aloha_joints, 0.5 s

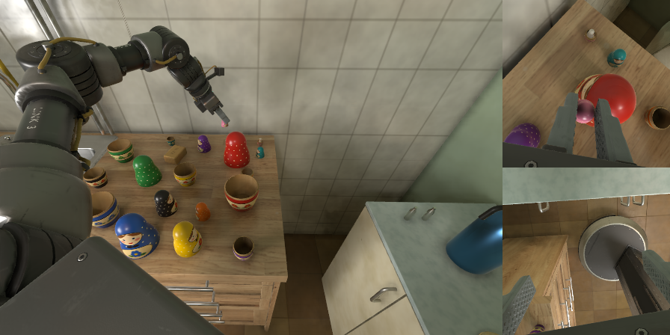R joints 146 38 -109 135 -70 42 -123, 355 -241 301, 0 0 -100, -78 -63 0, 110. L joints 110 56 -110 73 -59 19 -100, 655 474 172, 42 -27 -87, -55 -84 0, 18. Torso joints 771. Base. Head 31 43. Camera 121 42 562, 63 38 -68, 51 -86 0
[1.913, 0.981, -1.928, 1.276, -1.033, 0.331, -1.744, 0.17, 2.556, 0.672, -1.909, 2.357, -1.229, 0.742, -2.140, 1.00, 0.771, 0.000, 0.000, 0.000, 0.539, 0.749]

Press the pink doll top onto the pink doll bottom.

[1.780, 0.668, -1.895, 0.954, -0.967, 0.249, -1.511, 0.00, 2.557, 0.671, -1.909, 2.357, -1.228, 0.742, -2.139, 1.00, 0.771, 0.000, 0.000, 0.000, 0.538, 0.749]
